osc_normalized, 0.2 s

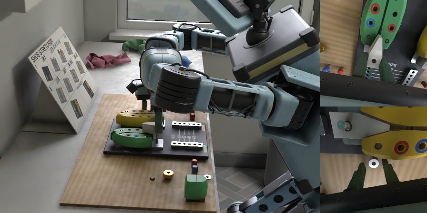R 462 -148 27, 0 0 -100, 97 26 0, 38. L 427 77 95, -2 -1 -100, 0 -100 1, 25. Base. Camera 379 1466 757, 3 -92 -39, -100 -5 3

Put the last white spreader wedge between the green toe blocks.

[0.000, 0.001, -0.025, 0.000, 0.000, 0.000, 0.31, 0.002, 0.000, -0.088, 0.000, 0.000, 0.000, 0.99, 0.000, 0.000, 0.000]
